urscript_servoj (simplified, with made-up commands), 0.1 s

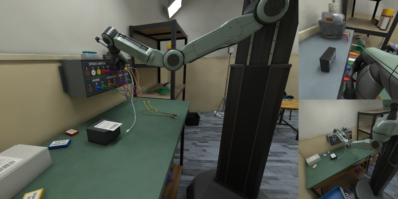R joints 56 58 60 -48 -102 101, 357 -718 1112, 6 -47 -88, -97 -24 6, 0, tips 18 44 128, 24 68 132, 8 54 76, -13 51 67. Torso joints 636. Base. Camera 868 90 1173, -69 -67 -28, -69 73 -3
servoj([0.9820, 1.0128, 1.0486, -0.8435, -1.7734, 1.7665])
rq_move(255)
set_thumb([0.018, 0.044, 0.128])
set_index([0.024, 0.068, 0.132])
set_middle([0.008, 0.054, 0.076])
set_ring([-0.013, 0.051, 0.067])
set_torso([0.636])
set_base([0.000, 0.000, 0.0000])

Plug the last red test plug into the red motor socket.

servoj([0.9806, 1.0166, 1.0311, -0.8531, -1.7677, 1.7781])
set_thumb([0.027, 0.068, 0.114])
set_index([0.031, 0.043, 0.114])
set_base([0.000, 0.000, -0.0003])
